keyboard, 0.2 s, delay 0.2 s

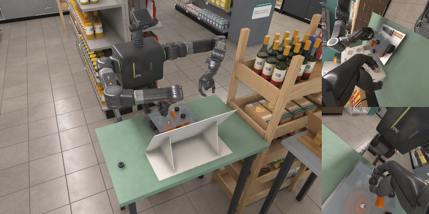R 5 892 1062, 0 100 1, -46 0 89, 24, tips 16 27 124, 24 66 126, 6 66 125, -10 41 66, -21 39 60. L 267 821 1153, 26 88 -41, 91 -8 40, 45, tips 15 -17 124, 24 -76 125, 6 -77 125, -10 -40 66, -21 -39 59. Base. Camera 992, -1 63 78, 100 1 0

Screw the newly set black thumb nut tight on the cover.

R> a1 f1 e23 x18 thumb 0 -1 1 middle 0 -1 0 ring 0 0 -3 little 1 0 -1
